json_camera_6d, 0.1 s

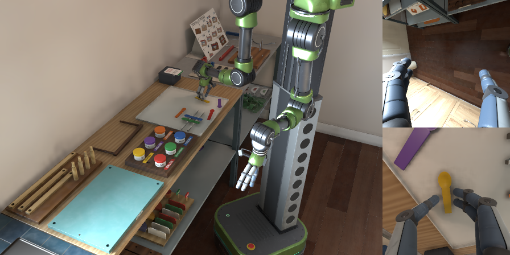R 79 -195 2545, -8 80 59, -66 40 -63, 26, tips 0 -22 146, 12 21 146, -12 21 147. L 229 236 1682, -35 93 11, 43 6 90, 126, tips 0 75 145, 12 -74 147, -12 -74 147. Base. Camera 1305, 0 -83 -56
{"right": {"position": [0.079, -0.195, 2.545], "rotation": [0.746, 0.443, -0.497, -0.661, 0.404, -0.632], "gripper": 0.026, "thumb": [0.000, -0.022, 0.146], "index": [0.012, 0.021, 0.146], "middle": [-0.012, 0.021, 0.147]}, "left": {"position": [0.229, 0.236, 1.682], "rotation": [-0.833, -0.364, 0.415, 0.425, 0.056, 0.903], "gripper": 0.126, "thumb": [0.000, 0.075, 0.145], "index": [0.012, -0.074, 0.147], "middle": [-0.012, -0.074, 0.147]}, "base": [0.000, 0.000, 0.000]}

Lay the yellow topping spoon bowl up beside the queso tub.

{"right": {"position": [0.078, -0.183, 2.553], "rotation": [0.746, 0.444, -0.496, -0.661, 0.404, -0.632], "gripper": 0.016, "thumb": [0.000, -0.017, 0.146], "index": [0.012, 0.016, 0.146], "middle": [-0.012, 0.016, 0.147]}, "left": {"position": [0.229, 0.236, 1.682], "rotation": [-0.834, -0.364, 0.416, 0.426, 0.057, 0.903], "gripper": 0.126, "thumb": [0.000, 0.075, 0.145], "index": [0.012, -0.074, 0.147], "middle": [-0.012, -0.074, 0.147]}, "base": [0.000, 0.000, 0.000]}
